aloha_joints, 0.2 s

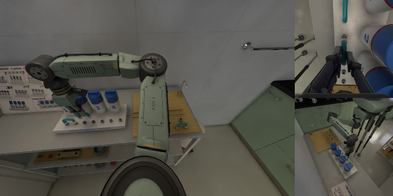R joints 15 110 -82 107 112 -92 3, 571 307 140, 0 -1 -100, 100 1 0, 11. Torso joints 616. Base. Head -5 45. Camera 237 -7 548, 71 -6 -71, -9 -100 0
[0.260, 1.923, -1.430, 1.859, 1.951, -1.605, 0.051, 0.09, 0.616, 0.000, 0.000, 0.000, -0.087, 0.784]

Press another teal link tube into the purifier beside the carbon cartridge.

[0.261, 1.911, -1.446, 1.872, 1.932, -1.584, 0.057, 0.00, 0.616, 0.000, 0.000, 0.000, -0.086, 0.784]
